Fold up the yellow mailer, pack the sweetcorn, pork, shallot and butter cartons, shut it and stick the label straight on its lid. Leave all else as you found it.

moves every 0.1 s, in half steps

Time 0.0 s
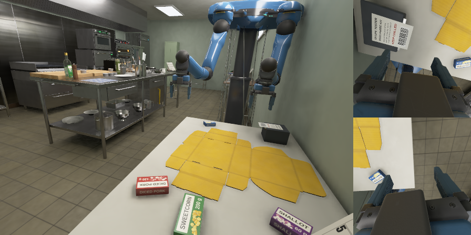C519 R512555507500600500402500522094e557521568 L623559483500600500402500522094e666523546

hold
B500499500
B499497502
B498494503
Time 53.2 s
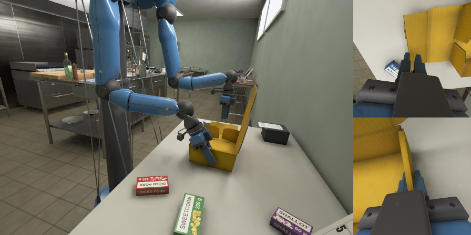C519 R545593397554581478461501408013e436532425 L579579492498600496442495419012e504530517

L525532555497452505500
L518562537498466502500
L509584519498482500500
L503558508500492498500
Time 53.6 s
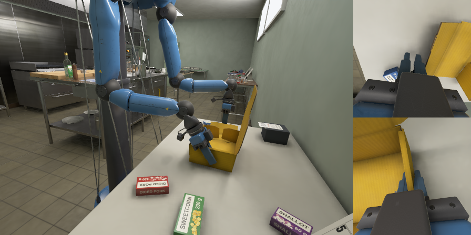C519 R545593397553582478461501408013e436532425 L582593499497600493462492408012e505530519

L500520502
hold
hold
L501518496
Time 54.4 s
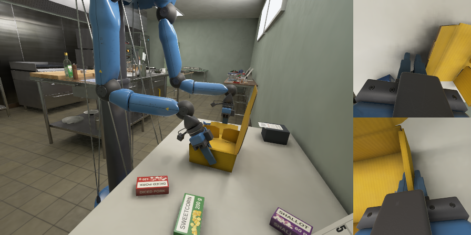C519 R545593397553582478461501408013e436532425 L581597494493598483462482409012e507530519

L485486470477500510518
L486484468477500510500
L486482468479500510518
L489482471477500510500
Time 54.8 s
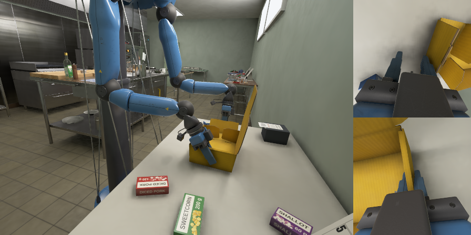C519 R545593397553582478461501408013e436532425 L578593487486593467464464414044e507530519

L490482477477500510500
L490476479477500510500
L490470475475500510500
L487466472475500510500
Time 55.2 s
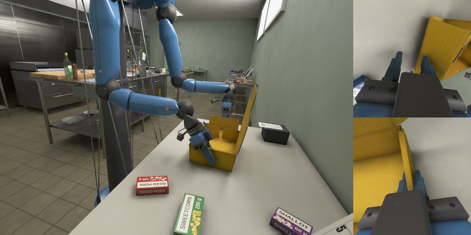C519 R545593397554581478461501408013e436532425 L576588482480585451468447422044e508529520

L486464468479500510500
L485466462485500507500
L483470456490500502500
L482474454493496497500
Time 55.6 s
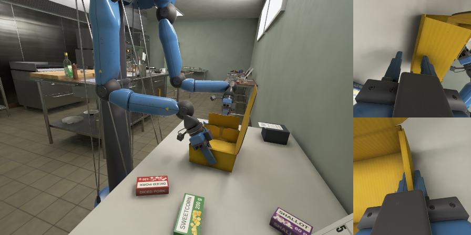C519 R545593397553581478461500408013e436532425 L572581473478579442470438427044e507530520

L484478452494492491500
L483482448498490488500
L483488448502490486500
L486494454505490483500
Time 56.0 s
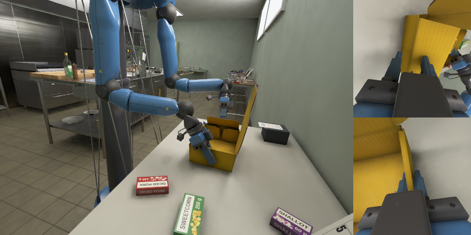C519 R545593397554581477461500408013e436532425 L568577462490580441469442425044e499531519

L491500459511490480500
L494504466516490475500
L496508474517490471500
L499512482517490471500
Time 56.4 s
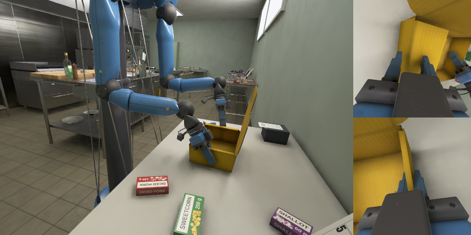C519 R545593397553582477461500408013e437532425 L567578456511587452465458416044e491532521

L502516488519492470500
L505522493519492468500
L508524497519494468500
L508530501519496468500
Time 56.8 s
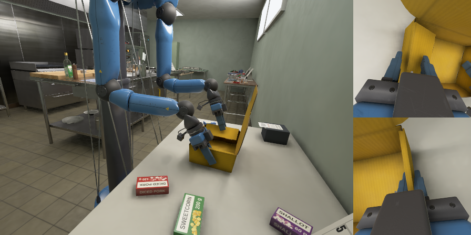C519 R545593397553582477460500408013e437532425 L568582454534587466462479410044e486532523

L511534502519496468496
L509536505519496468500
L509534505515498471483
L507528505509500482500
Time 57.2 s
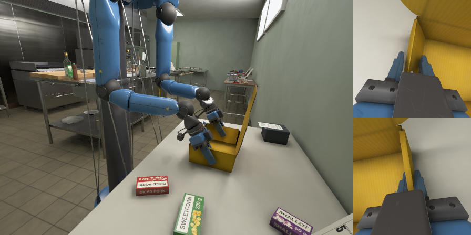C519 R545593397553582477460500408013e437532425 L570589454554581476461498408030e484532526

L505522507505500495484
L504522510
hold
L501514506502498500478
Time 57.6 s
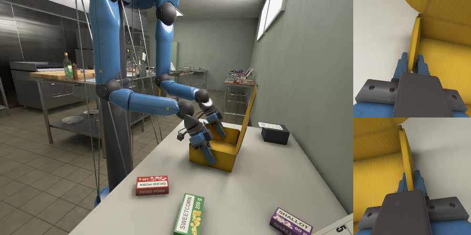C519 R545593397553582477460500408013e437532425 L570591455555580477461500408019e484532526

hold
hold
L500508500
L500508500
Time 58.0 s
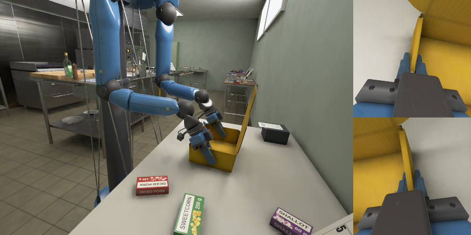C519 R545593397553582477461500408013e437532425 L570591455555580477461500408014e484532526

hold
hold
hold
hold
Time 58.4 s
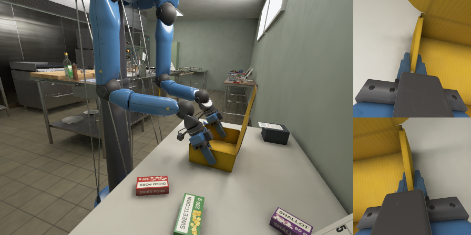C519 R545593397553582477461500408013e437532425 L570591455555580477461500408013e484532526

L500514498500498502507
L500522498
L500530498
L500536500
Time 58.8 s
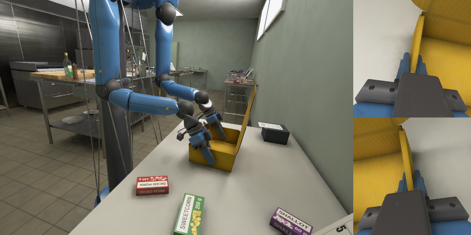C519 R544593397553582477460500408013e437532425 L570592455554581477461500408014e484532526

L500532500502500502507
L500532500
hold
hold
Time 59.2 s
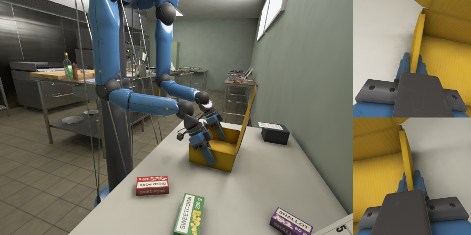C519 R544593397553582477460500408013e437532425 L570593455553582478461500408015e485532525

hold
hold
L506506497499500496512
L508488497499502496506
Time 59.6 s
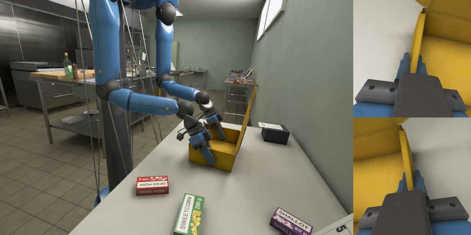C519 R545593397553582477460500408013e437532425 L570593455553582478461500408014e485532525

hold
L506494497
L502500502
hold
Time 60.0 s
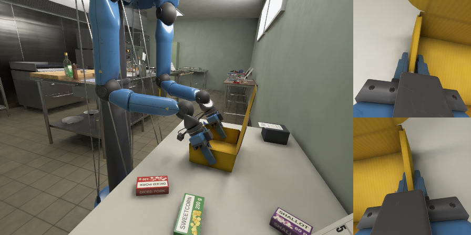C519 R545593397553581477460500408013e436532425 L571592455554581477460500408021e484532525

hold
L502502502500500500479
hold
L500500498
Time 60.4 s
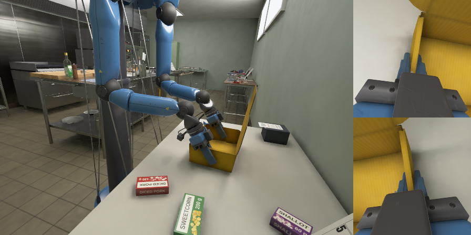C519 R545593397553582477461500408013e436532425 L571592455554581477460500408012e484532525

hold
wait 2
L500508498500500500507
L500516498
L500522500
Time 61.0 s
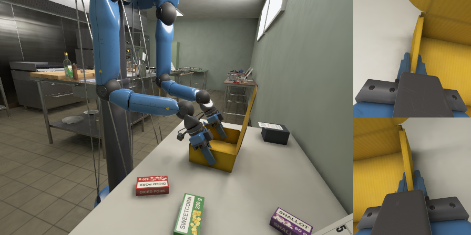C519 R545593397553582477460500408013e437532425 L571592455554581477460500408012e485532525

L500528500
L500530500500500500500
R504502501497498496500 L500532500500500500507
hold
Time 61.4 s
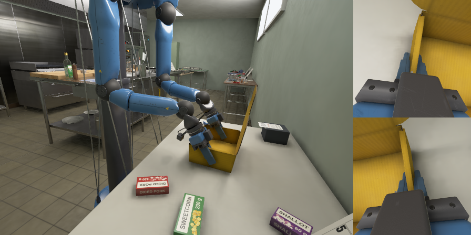C519 R545593397553582477460500408013e437532425 L571593455553581477460500408014e485532525

hold
hold
hold
R504500499499498496521 L500514500500500498520
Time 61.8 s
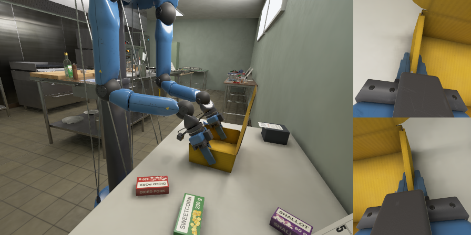C519 R545593397552582477460500408013e437532425 L571593455553582477460500408014e485532524

R504500499499498496525 L500502500500500498524
L502500502
L502502500
hold
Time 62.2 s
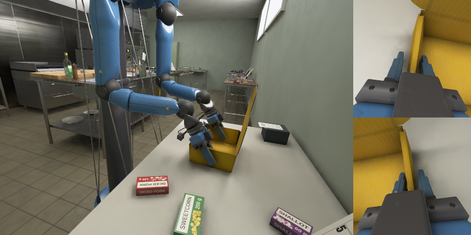C519 R545593397553581477461500408036e436532425 L571593455553582477460500408038e485532525

hold
hold
hold
hold
R506500497498500498483 L502500502500498498483
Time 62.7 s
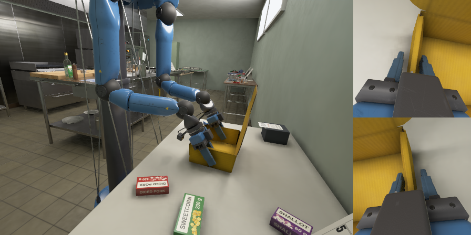C519 R545593397554581478461500408038e436532425 L571593455553581476460500408038e485532525

R512494496498502498462 L504496501500498498462
R512496496
L502498500
hold
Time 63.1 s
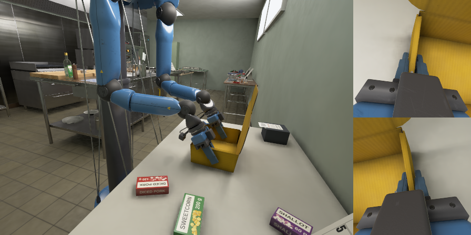C519 R547592397554581477460500408014e437532425 L572592455554581477461500408013e485532525

hold
hold
hold
hold
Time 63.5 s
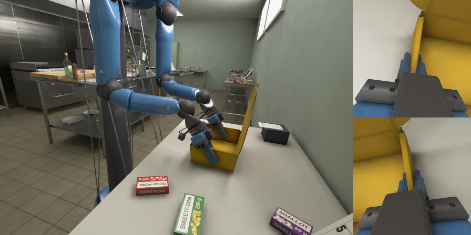C519 R547592397554581477461500408013e437532425 L572592455554581477461500408013e485532525

R502506500500502500507 L500508498500502500507
R502514500 L500514498
R502522500 L498522498
R502530500 L498530498
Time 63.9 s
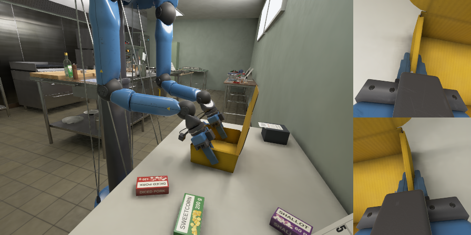C519 R547593397554581477461500408014e438532425 L572593455554581478461500408013e486532524

R500536500 L498536498
R500540500 L498540498
L498540498
L498538498498502498507
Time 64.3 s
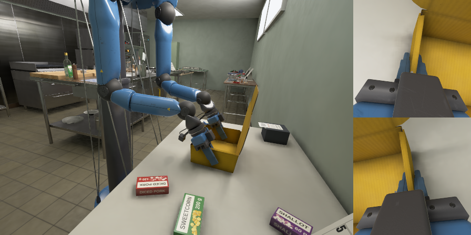C519 R547593397554581477461500408014e439532425 L572593455553582478461500408014e486532523

hold
L500536500499502496500
hold
R502536500
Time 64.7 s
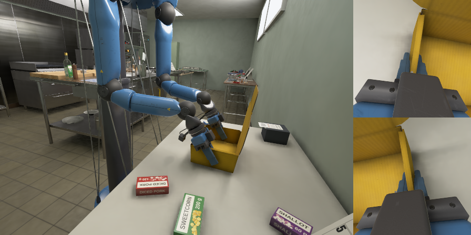C519 R547594397553581477461500408014e439532425 L572594455553582478461500408014e486532523

R502536500498500498500
hold
hold
hold
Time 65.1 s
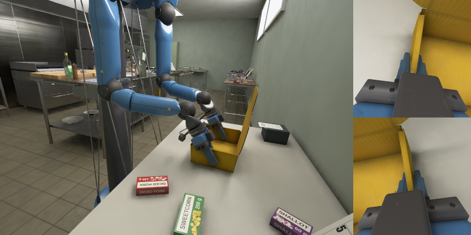C519 R547594397553582477461500408014e439532425 L572594455553582478461500408014e486532523

hold
hold
hold
hold
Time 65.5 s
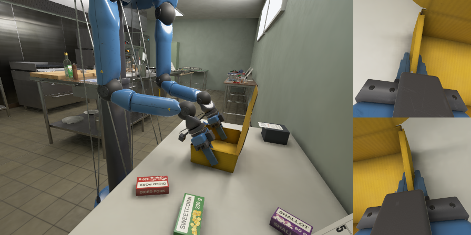C519 R547594397553582477461500408014e439532425 L572594455553582478461500408014e486532523

hold
hold
hold
hold
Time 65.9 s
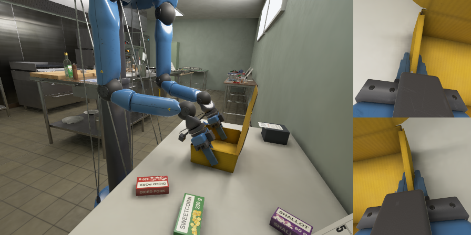C519 R547594397553582477461500408014e439532425 L572594455553582478461500408014e486532523

hold
hold
hold
hold
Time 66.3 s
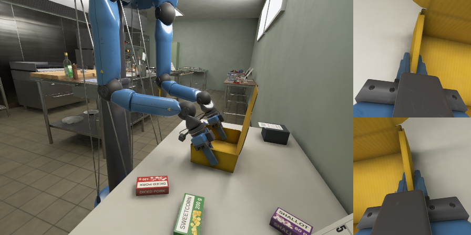C519 R547594397553582477461500408014e439532425 L572594455553582478461500408014e486532523

hold
hold
hold
hold
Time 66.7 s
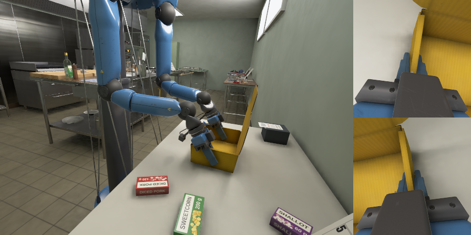C519 R547594397553582477461500408014e439532425 L572594455553582478461500408014e486532523

hold
hold
hold
hold
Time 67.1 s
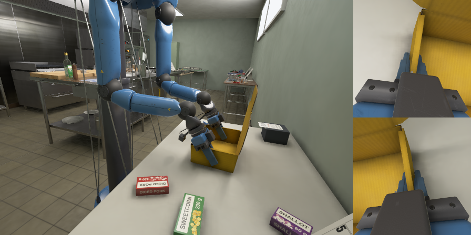C519 R547594397553582477461500408014e439532425 L572594455553582478461500408014e486532523

hold
hold
hold
hold
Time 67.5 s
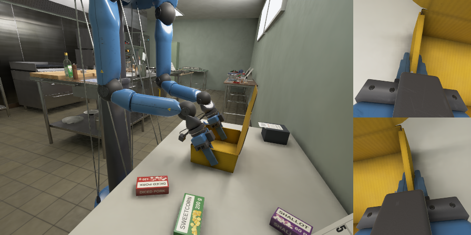C519 R547594397553582477461500408014e439532425 L572594455553582478461500408014e486532523

hold
R502532500
R502532500497500496490 L500532500497502496490
hold
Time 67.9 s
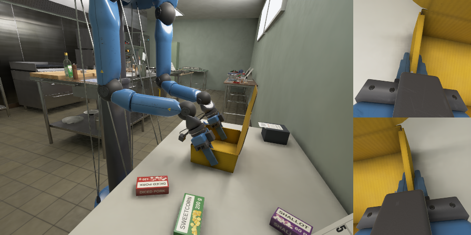C519 R547594397553582477461500408014e439532425 L572594455553582478461500408014e486532523

hold
hold
hold
hold
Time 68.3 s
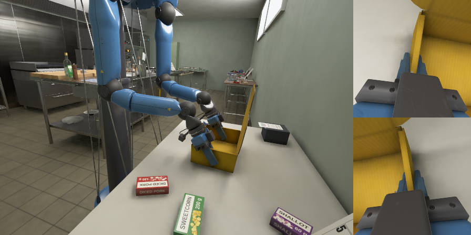C519 R547594397553582477461500408013e439532425 L572594455553582478462500408013e486532523

hold
hold
hold
R502516500499502496521 L500516498497502496521
R502504500499502496525 L500504498497502496525
